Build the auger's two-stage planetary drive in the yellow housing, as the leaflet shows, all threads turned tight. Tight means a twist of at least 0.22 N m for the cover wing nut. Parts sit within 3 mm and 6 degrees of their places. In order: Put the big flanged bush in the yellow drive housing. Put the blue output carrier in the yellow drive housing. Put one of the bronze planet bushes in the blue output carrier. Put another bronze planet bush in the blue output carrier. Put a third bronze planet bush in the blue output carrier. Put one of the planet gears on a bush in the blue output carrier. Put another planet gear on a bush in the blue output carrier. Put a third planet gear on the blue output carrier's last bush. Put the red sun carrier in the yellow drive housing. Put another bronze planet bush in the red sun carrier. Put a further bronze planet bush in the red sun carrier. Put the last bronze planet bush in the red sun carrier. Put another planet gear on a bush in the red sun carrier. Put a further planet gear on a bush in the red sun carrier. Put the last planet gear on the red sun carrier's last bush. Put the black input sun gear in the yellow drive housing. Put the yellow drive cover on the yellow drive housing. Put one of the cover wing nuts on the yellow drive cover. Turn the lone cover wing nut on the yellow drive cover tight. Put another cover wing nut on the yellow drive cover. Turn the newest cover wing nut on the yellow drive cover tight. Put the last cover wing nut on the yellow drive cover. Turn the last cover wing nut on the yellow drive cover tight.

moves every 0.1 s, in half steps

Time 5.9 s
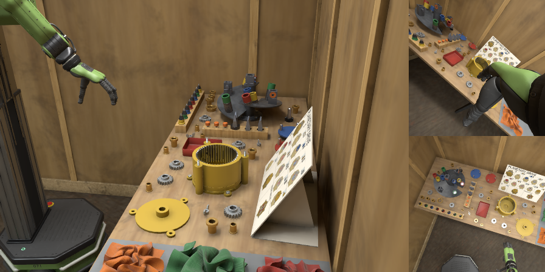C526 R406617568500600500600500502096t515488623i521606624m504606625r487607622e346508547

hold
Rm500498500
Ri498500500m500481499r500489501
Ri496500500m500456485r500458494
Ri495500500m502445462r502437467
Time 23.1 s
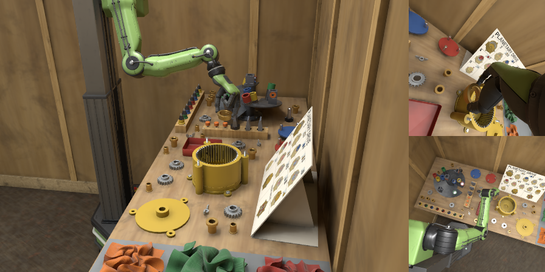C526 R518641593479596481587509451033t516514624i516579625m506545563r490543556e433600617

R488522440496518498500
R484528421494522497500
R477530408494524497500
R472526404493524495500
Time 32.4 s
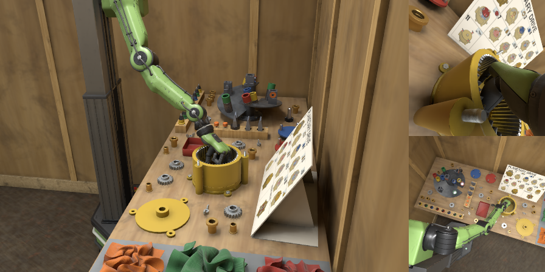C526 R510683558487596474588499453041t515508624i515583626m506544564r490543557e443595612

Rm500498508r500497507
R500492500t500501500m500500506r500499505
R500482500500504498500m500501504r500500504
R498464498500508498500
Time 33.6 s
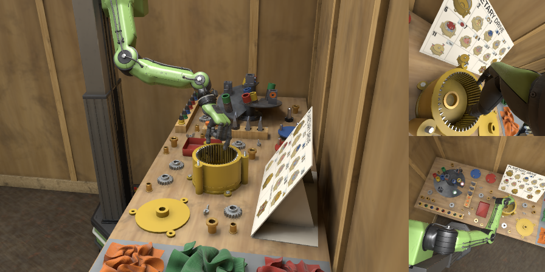C526 R509655558482596478573498432041t515508624i515585626m506544574r490540566e430593604

hold
hold
hold
hold
R510498515502498498500t500505500i500496500
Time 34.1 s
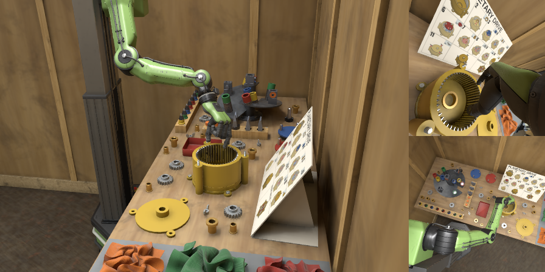C526 R509654558481596478572498431041t515508624i515585626m506544574r490540566e430592604

R520498535504494497500
R535494557506492497500t500505500i500496500
R545490572508490497500t500504500i500495500
R554484584510486497500i500495500
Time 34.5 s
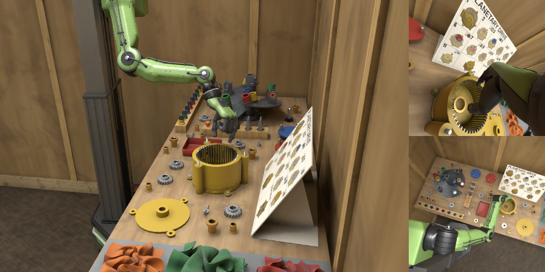C526 R516652569485597482576500434033t515514624i515580626m506544574r490540566e433595608

R553482589510486497500t500503500i499495500
R553478591510486497500t500504500i499495500
R551474591511484495500t500504500i500494500
R551468591509484495500t500504500i500494500
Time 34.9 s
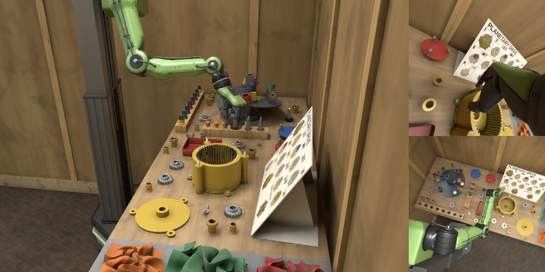C526 R527648588489599487582502443025t515518624i515573626m506544574r490540566e438599617

R547466591511484495500t500504500i500493500
R547462591509484495500t500504500i500494500
R545458590509484493500t500504500i500493500
R543452590509484493500t500504500i500493500
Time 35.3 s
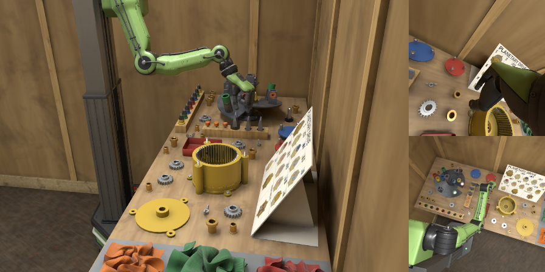C526 R537640607494600493589502454017t515523624i515566626m506544574r490540566e445601626

R537452587509484493500t500504500i501493500
R534450583509484493500t500504500i501493499
R529454574507486495500t500504500
R523462555505488495500t500505500i500497500
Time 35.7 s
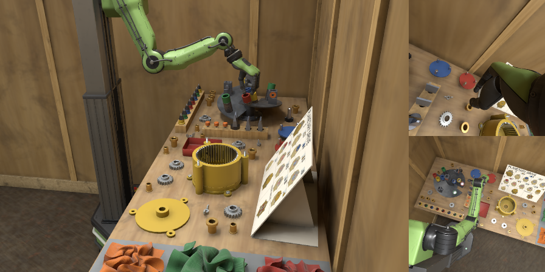C526 R544629624499600498593500464008t515527624i516557625m506544574r490540566e451601635

R515476538504492497500t500505500
R505488521t500505500
Rt500505500
R500500500t500505500
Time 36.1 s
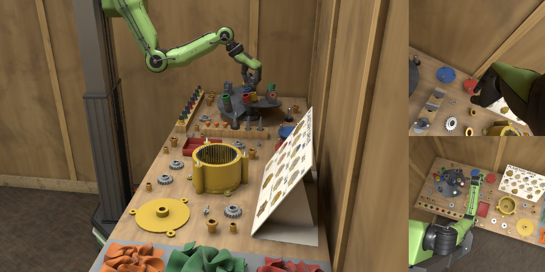C526 R546626629500600500595500467002t515533624i516556626m506544574r490540566e453601638

Rt500501500i500499500
Rt500505498i501494498m500500499r500500499 B501500501
Rt500502500i500500499m501500500r500500501 B509500506
Ri500502500m500500501 B524500517
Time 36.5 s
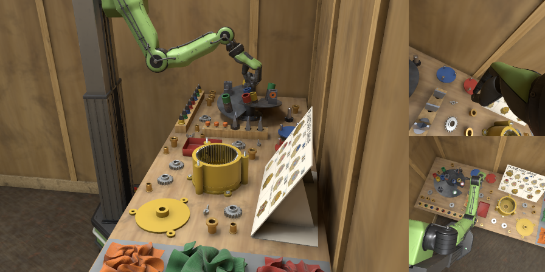C526 R547625630501600500595499468000t515538623i517553624m506544574r490540565e454601638

Rm500500501r500500501 B540501529
R514506502 B550502537
B552502537
B547501532
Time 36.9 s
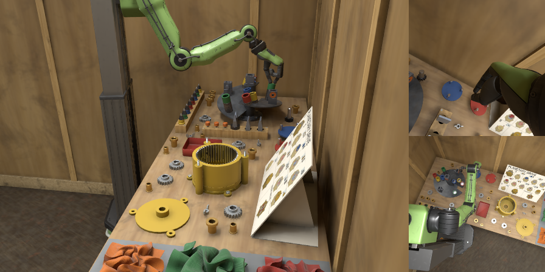C526 R573626643500600500597500477000t515538624i516556625m506544575r490540566e479601643

B536501524
B520500515
hold
hold
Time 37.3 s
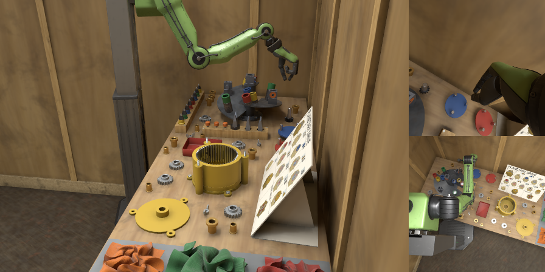C526 R586626652500600500598500482000t515538624i516556625m506544575r490540566e492601647

hold
hold
hold
hold
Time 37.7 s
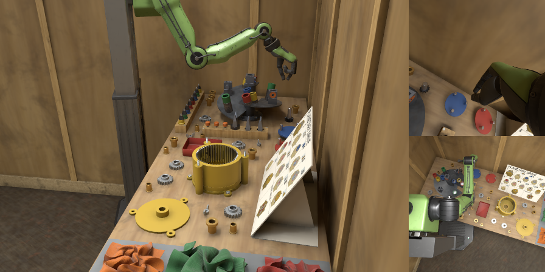C526 R585626651500600500598500482000t515538624i516556625m506544575r490540566e491601646

hold
hold
R498500500
R500508500e500508500
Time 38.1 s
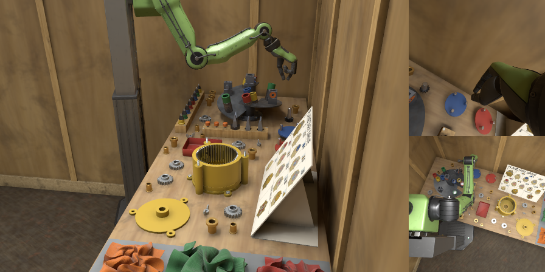C526 R584626651501600500598500482000t515538624i516556625m506544575r490540566e491601646

R502520500e500520500
R500534500e500534500
R500544500e500542500
R500554500e498546500
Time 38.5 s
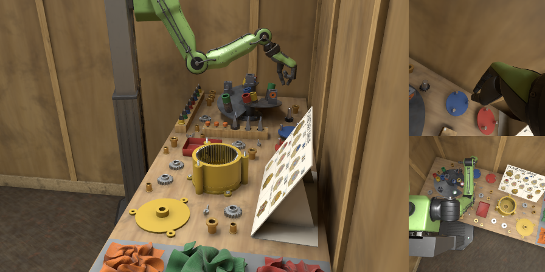C526 R584633651500600500598500482000t515538624i516556625m506544575r490540566e491608646

R500552500e498544500
R500546502e498542500
R500540502e500542500
R500540500e500542500
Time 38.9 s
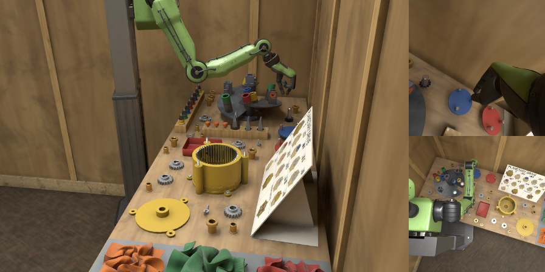C526 R585643651500600500598500482000t515538624i516556625m506544575r490540566e491617646

R500542500e500542500
R500542500e500542500
R500542500e500542500
R500538500e500542500
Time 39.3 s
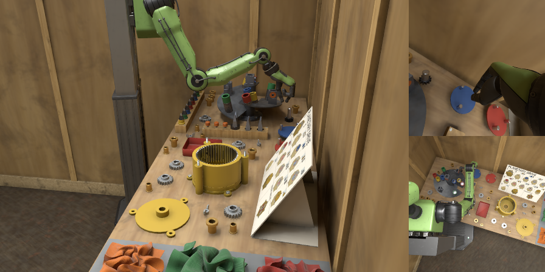C526 R585652651500600500598500482000t515538624i516556625m506544575r490540566e491626646

R500538500e502542500
R500542500e500542500
R500542500e500542500
R500536500e502542500
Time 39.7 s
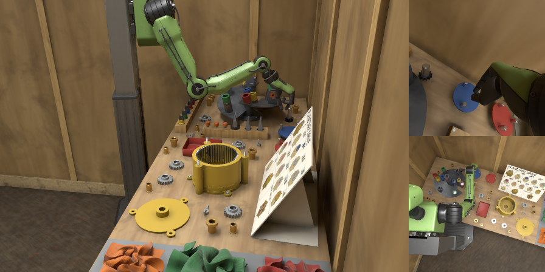C526 R585661651500600500598500482000t515538624i516556625m506544575r490540566e491635646

R500524502e504536501
R500512502e502520500
hold
R500500500
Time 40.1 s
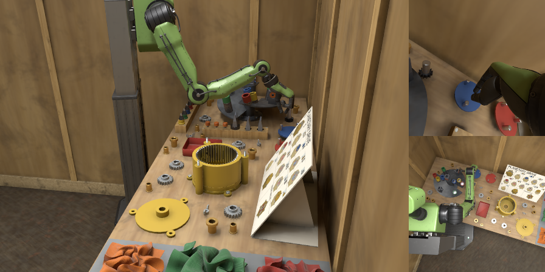C526 R585664651500600500598500482000t515538624i516556625m506544575r490540566e491640646

hold
hold
R502502500
R502504500
R502502500
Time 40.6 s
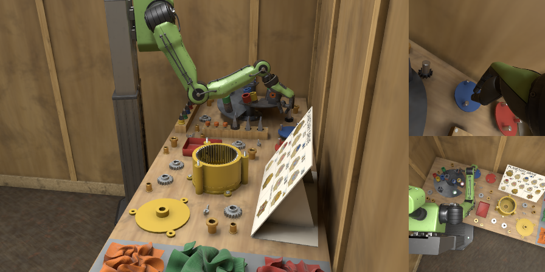C526 R585664651500600500598500482000t515538624i516556625m506544575r490540566e491639646

hold
hold
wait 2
R499516504500498500500t500505500i500496500
R501532506500496500500
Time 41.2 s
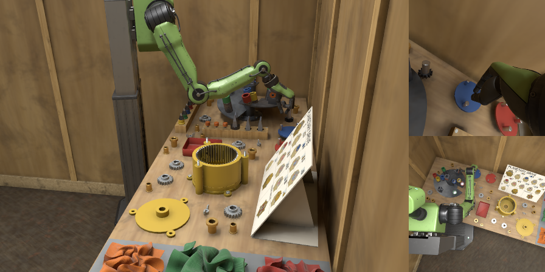C526 R585665651501600500598499482000t515538624i516556626m506544575r490540566e491639647

R501548510500494502500t500505500i501495500
R502552512500494500500t500504499i501496499m500500499r500500499
R503548510500494500500t501509497i502491497m500500497r500500497
R501538506i501491497
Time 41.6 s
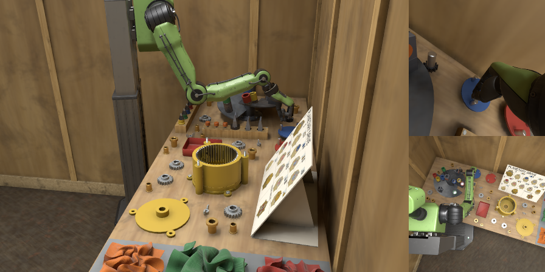C526 R585675653500600500599500486000t515542625i517553626m506544574r490540565e489641649

R500530502500498500500t500505498i500495498m500500497r500500497
R500526500m500500497r500500497
R500524500500498500500m500500497
R498522500m500500497r500501498
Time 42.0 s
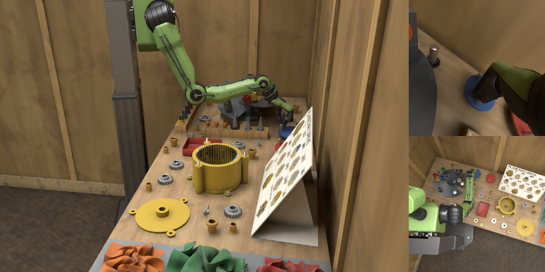C526 R586681654500600500599500488000t515542624i516553626m506544570r490540561e489641649

R500514500t500504499i501496499
hold
hold
hold
R496500498498498500500
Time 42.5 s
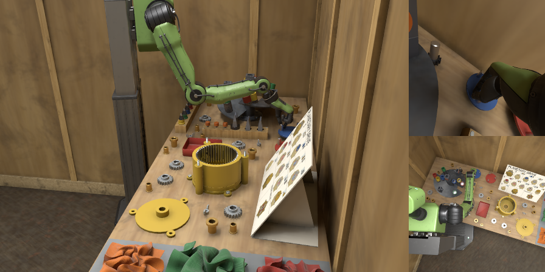C526 R586683654500600500599500488000t515541624i517553626m506544568r490541560e488641649

R495500495496496499500
R493500493496496499500
R493500491496496501500t501506498i501493498m500500501
R493500489496496501500t501510496i502489496m500500499r500501499
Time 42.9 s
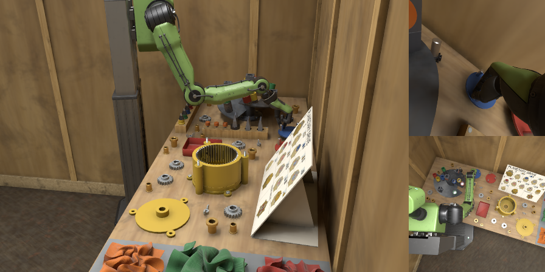C526 R584683652500600497600500491000t515542624i517553626m506544568r490541560e487641648

R495500489496496501500t500507498i501493498m500501498r500501498
R495500491496496499500
R495500491496496499500
R495500491496496501500t500508497i501491497m500500499r500500499
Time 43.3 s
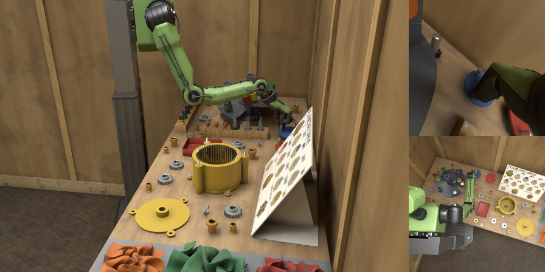C526 R583683650500600494600500493000t516542625i517553626m506545566r490542559e486642647

R495500489496496501500t500507498i501493498
R497500490496496499500t500508497i501491497
R497500490496496499500i501492497
R497500490496496501500t500507498i500493498m500500501r500500501
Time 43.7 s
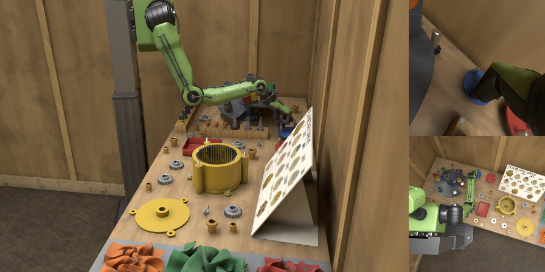C526 R583683648500600490600500496000t515542625i517552626m506545565r490542558e486642646

R500500488496496501500t500508498
R500500488496496499500
R500500488496496499500t500507498
R501500490496496499500
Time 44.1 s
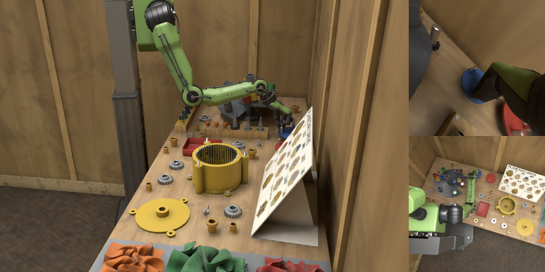C526 R582683646500599487600500498000t515542625i516553626m506545566r490542559e485642645

R503500490496496499500t500508497i501492497
R503500490496496499500t501509497i502490497
R502500488496496501500t501512496i502489496
R504500488496496501500m500500498r500500498
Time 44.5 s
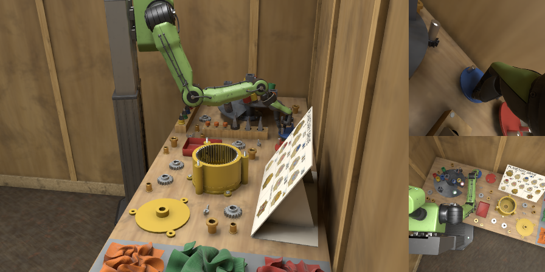C526 R583683643500599483600500501000t515542625i517552626m506545566r490542559e486641644

R503500490496496499500t500507498i501493498m500500499r500500499
R503500490496496499500
R503500492496496499500m500500501r500500501
R502496496496496499500t500507498m500499502r500499502
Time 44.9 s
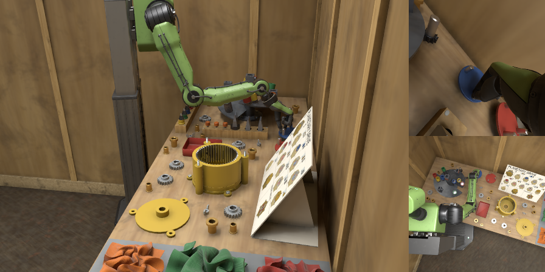C526 R583683641501598480600500504000t515541625i517552626m506545565r490542558e486641643

R500492502t500508497m500499502r500499502
R498482504500502500500t500509497i501492497
R499474504504506501500t501510497i501491497
R510462501508514503500t502512496i502488496m500501499r500501499
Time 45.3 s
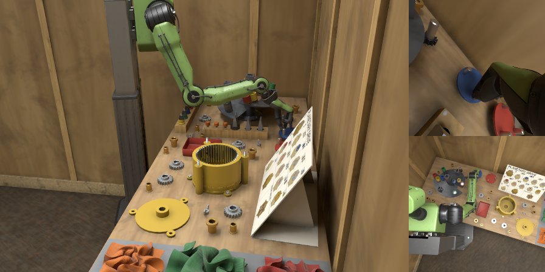C526 R583679642500598481600500503000t515542625i516552626m506544567r490541560e487641643

R524454501512520504500t502514495i503486495m500501498r500501498
R540454501515526506500t501506498i501494498m500500497r500501497
R550462500517528508500t500503499i499497499m500500501r500500501
R552468501517530508500t500502498i499498499m500499504r500499503
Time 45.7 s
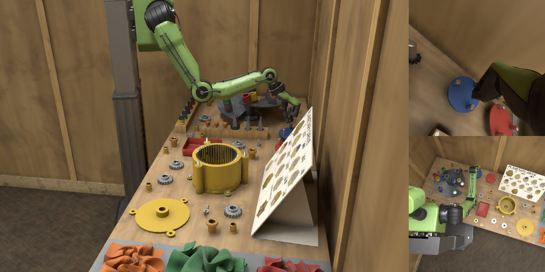C526 R591670642494599491599505486000t515541625i517551626m506544565r490542558e498636644

R546474502517528506500t500503498m500500505r500499505
R534478500512520504500t501505498m500500504
R522484501508514501500t500504499i500501500m500500503r500499503
R510492499i500501500r500499502
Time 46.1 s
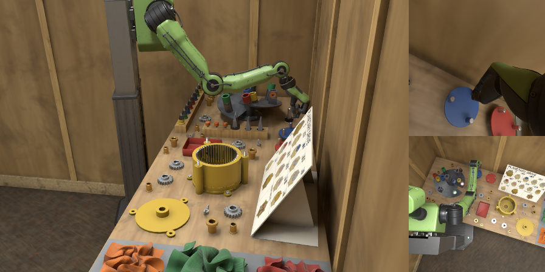C526 R598666643490599502595510471000t514539625i517550625m506544571r490541563e507629645

Rt500503499m500500502r500499502
Ri500502500m500500502
R500500500500500500500r500500501
hold
Ri500501500
Rt500504499
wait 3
Ri500502500
hold
Rt500503499
hold
hold
Ri500503501
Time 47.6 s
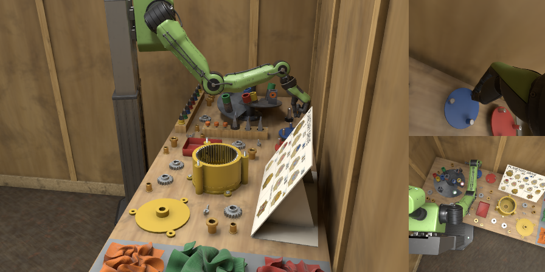C526 R599666643490599503595511470000t514539625i518550625m506544573r490540565e508629645

Rt500497500i499508502r500500501
Rt500488500i498519502m500500501
Rt500485500i498517500
hold
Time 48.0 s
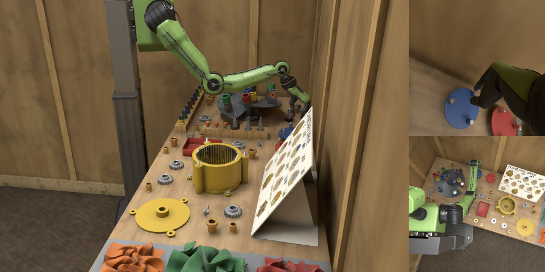C526 R599666643490599503595511470012t514527625i516566628m506544574r490540566e508629645

Ri499505497
Rt500499500
hold
R500502498500502500500t501501500
R505508493502506502500
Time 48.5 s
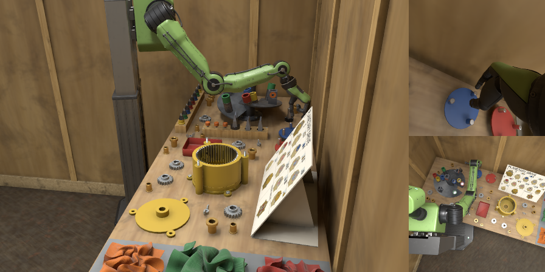C526 R599666643490599503595511470017t514525624i515569625m506544574r490540566e508629645

R510516487505512505500
R514524482507520507500
R515530478509524509500
R515532476511526509500
